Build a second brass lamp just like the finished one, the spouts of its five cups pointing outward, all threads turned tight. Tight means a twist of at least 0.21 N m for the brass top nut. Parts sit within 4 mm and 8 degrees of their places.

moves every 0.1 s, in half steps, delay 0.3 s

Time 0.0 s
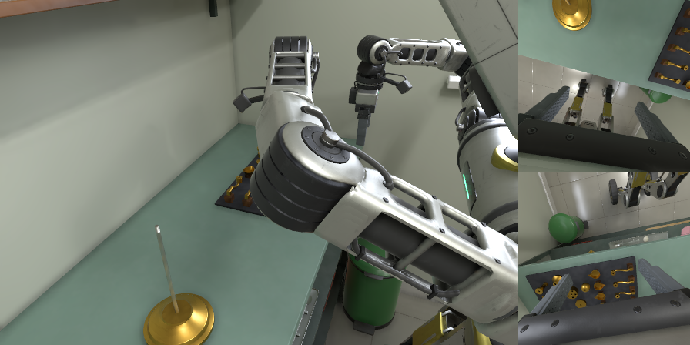C531 R564601465500600500465500406110e633558480 L509587393500600500535500594110e507543321

hold
B500500502
B500500506
B500500511
B500500517
B500500524
B500500530
R498500500 B500500535
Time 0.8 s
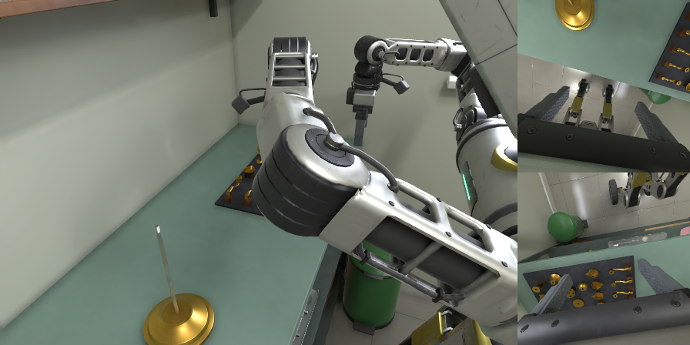C531 R561601464500600500468500405110e630558481 L508587390500600500532500595110e508543318

L500500498 B500500540
B500500545
B500500550
B500500555
R500500498 B500500560
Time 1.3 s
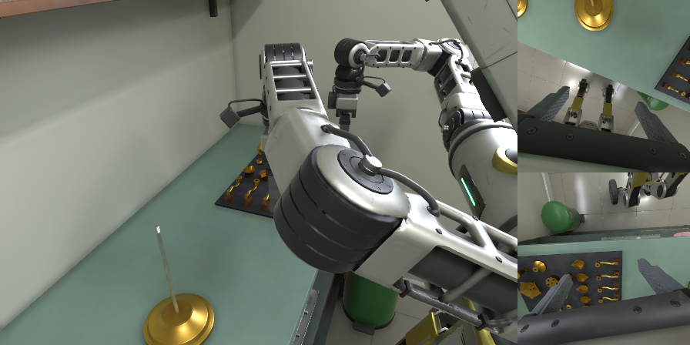C531 R548601458500600500479500402110e616558483 L505587378500600500520500598110e513543309

B500500564
L498500498 B500500567
B500500570
R498500500 B500500574
B500500577
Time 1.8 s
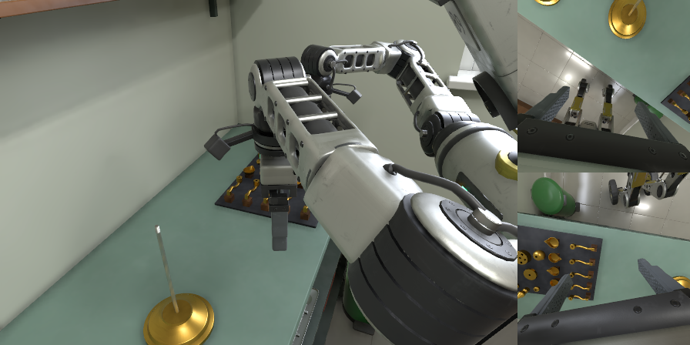C531 R524601441500600500504500400110e582557482 L502587353500600500495500600110e528543286

B500500580
B500500582
B500500583
B500500584
B500500585
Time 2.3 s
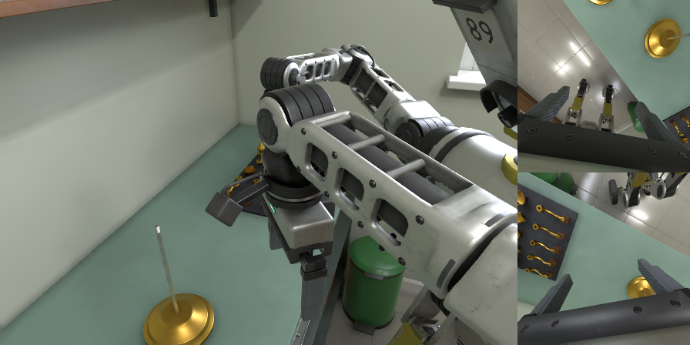C531 R502601414500600500533500406110e546557470 L507587323500600500466500594110e551543267

B500500586
B500500586
B500500585
B500500584
B500500584
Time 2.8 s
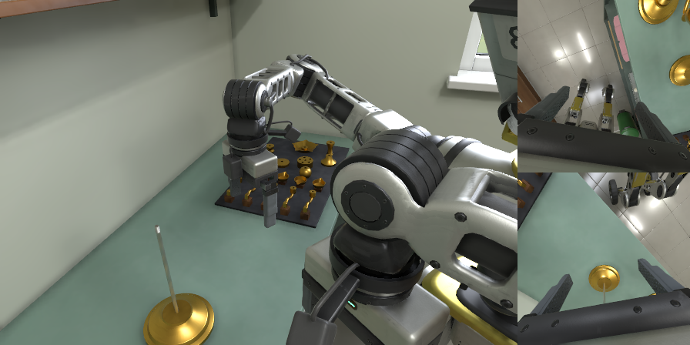C531 R489601379500600500561500421110e513557446 L523587294500600500438500579110e582543255

B500500582
B500500580
B500500577
B500500575
B500500572
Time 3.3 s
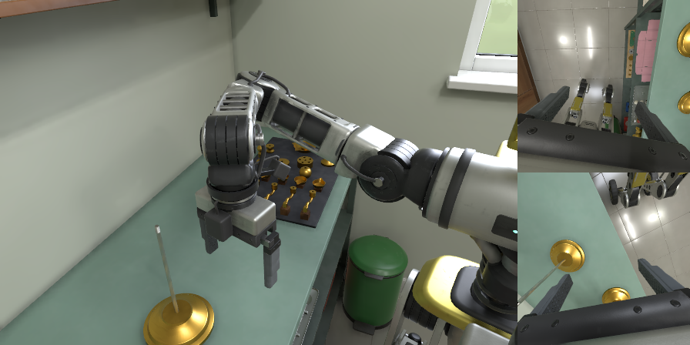C531 R487601346500600500581500441110e493557420 L543587274500600500419500558110e608543253

B500500568
B500500564
B500500560
B500500556
R500500502 B500500551
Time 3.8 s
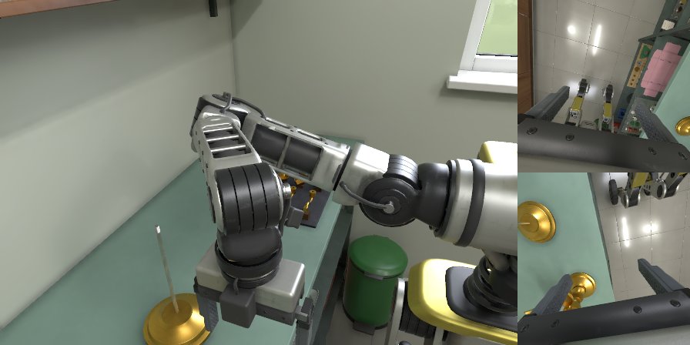C531 R494601315500600500594500466110e479557387 L567587261500600500406500534110e636543259

B500500547
L498500502 B500500541
B500500536
B500500530
B500500525
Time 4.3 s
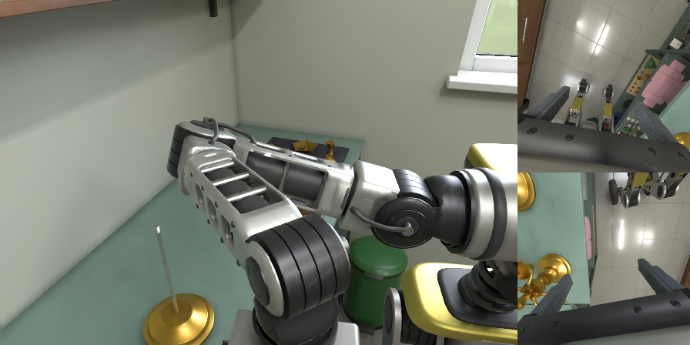C531 R504601294500600500599500485110e475557361 L586587256500600500401500515110e655543267

B500500519
B500500513
R498500502 L498500500 B500500507
B497500502
B486500500
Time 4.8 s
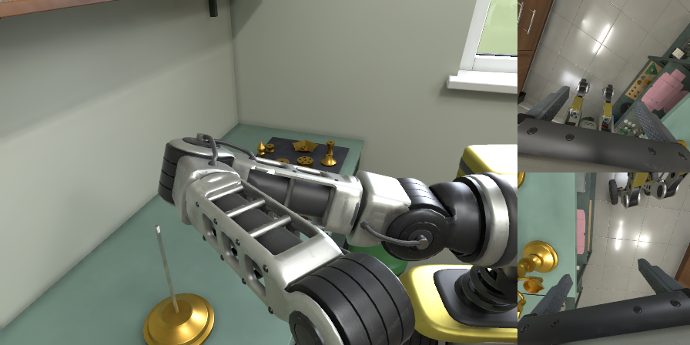C531 R510601285500600500600500494110e475557348 L596587255500600500400500505110e664543274

B471500500
B456500500
B448500500
B446500500
B451500500
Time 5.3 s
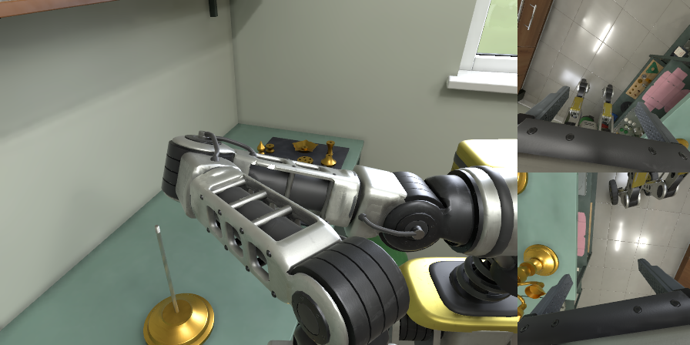C531 R511602292500600500600500495110e475558352 L597587262500600501400500504110e665543280

B461500500
B476500500
B492500499
B501500494
B502500486
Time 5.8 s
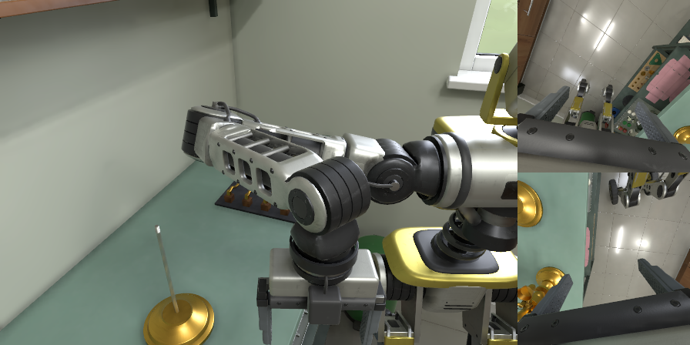C531 R512601320500600500600500495110e477558381 L598587290500600500400500505110e667543309

B501500477
B500500469
B499500461
R500500500 B499500453
L498500502 B500500446
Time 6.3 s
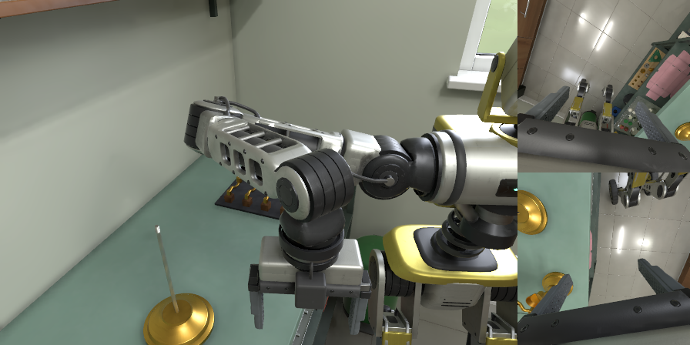C531 R508601325500600500599500489110e476558389 L592587289500600500401500511110e661543304

R500500502 B500500440
B500500435
R498500502 B500500429
B500500425
B500500422
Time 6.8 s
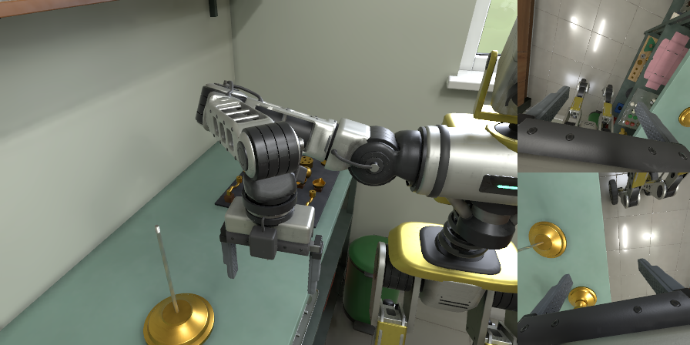C531 R498601344500600500596500471110e478558409 L573587294500600500404500529110e647543297

B500500420
B500500418
B500500417
B500500418
B500500419
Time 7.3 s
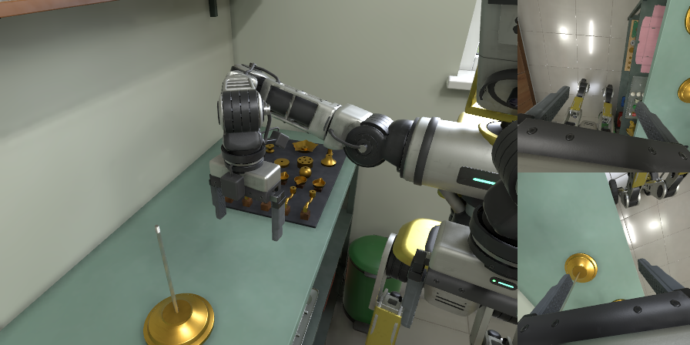C531 R489601380500600500581500442110e492559452 L544587309500600500418500558110e613543288

R502500500 B500500421
B500500425
B500500429
B500500434
B500500439
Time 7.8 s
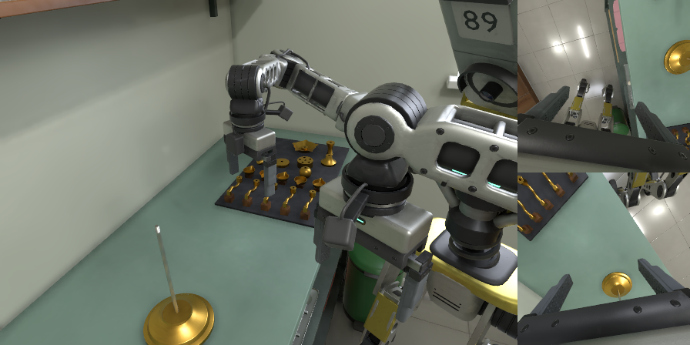C531 R491601416500600500560500420110e516559482 L523587330500600500439500580110e582543290

B500500445
B500500452
B500500460
R498500498 B500500469
B500500477
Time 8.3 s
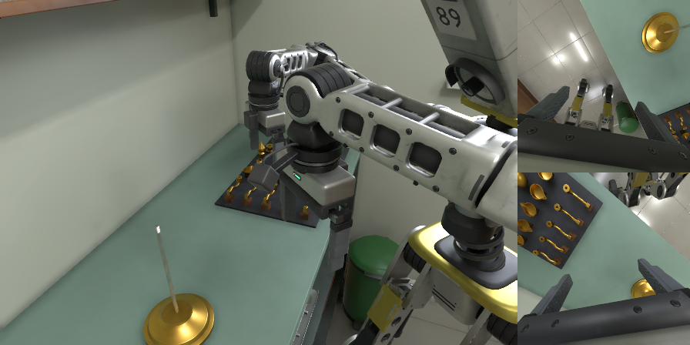C531 R500601440500600500541500409110e538559500 L512587350500600500459500591110e561543298

L500500498 B500500485
hold
L500500498
hold
hold
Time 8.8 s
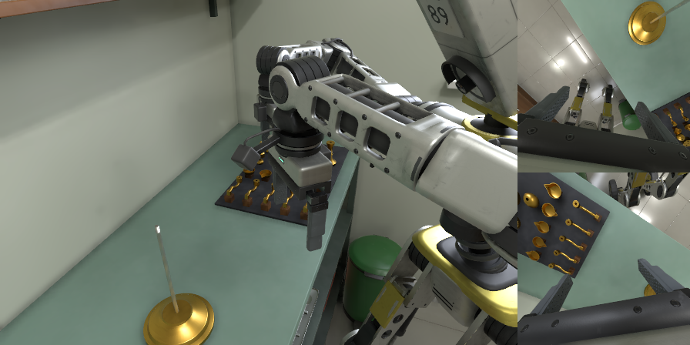C531 R504601448500600500534500406110e547558504 L509587357500600500466500594110e554543301

R500500500
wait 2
L504500498500506504500
L512500497497512508500
L523498493496522516500
L529498491495532522500
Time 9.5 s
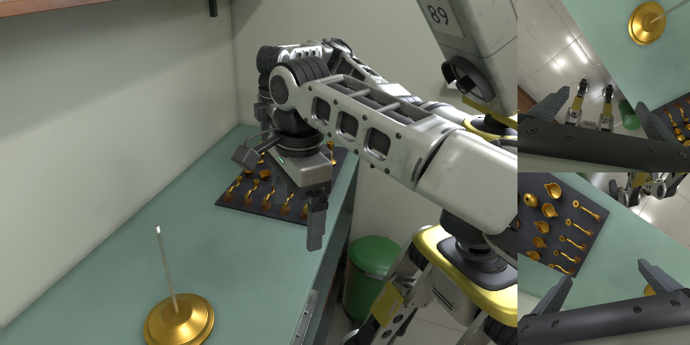C531 R504601448500600500534500406110e547558504 L509587357500600500466500594110e554543301

L535498490495538528500
L541498491496542530500
L543498491498544530500
L543498493502544530500
L543498495504546531500
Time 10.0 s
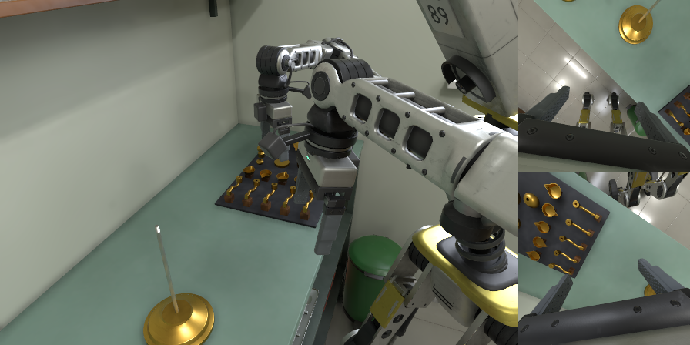C531 R504601448500600500534500406110e547558504 L516587355483599498488500599110e559542293

L543498495507544529500e557524440
L541498495509540525500
L537496496509536523500
L526498499506526517500
L516498500505516509500
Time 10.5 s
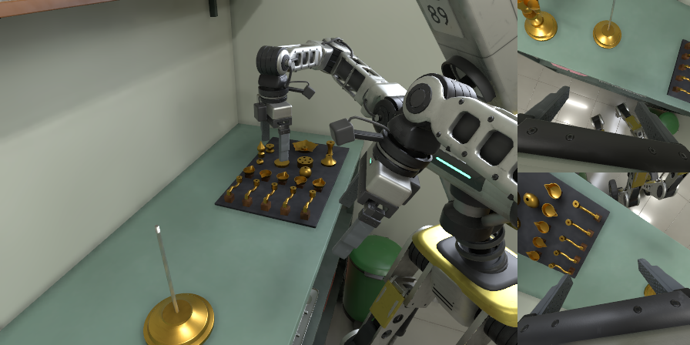C531 R504601448500600500534500406110e547558504 L527586353457589513530500595110e573546278

L508500501
L502500500502502500500
L500500500500500500500
hold
R500502502500502500460
